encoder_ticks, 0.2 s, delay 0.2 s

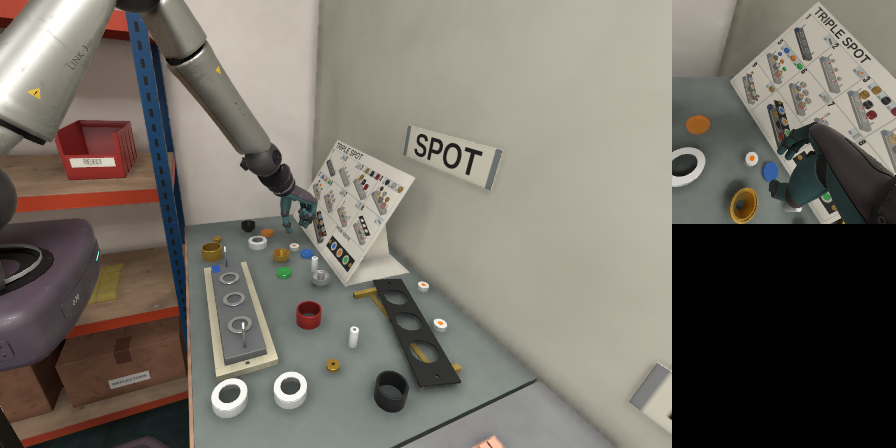R joints -26 41 0 102 -23 -1 22, 559 260 97, 2 1 -100, 89 45 2, 37, tips 15 21 124, 24 73 125, 6 73 125, -10 40 66, -22 39 59. Torso joints 701. Base. Camera 328 -475 472, 39 82 -43, 91 -40 7
1757,2514,2051,3204,1784,2035,2299,37,15,21,124,24,73,125,6,73,125,-10,40,66,-22,39,59,701,0,0,2048

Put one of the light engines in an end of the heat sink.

1716,2599,2038,3136,1791,2010,2295,37,15,21,125,24,73,125,6,73,125,-10,40,66,-22,39,59,701,0,0,2048
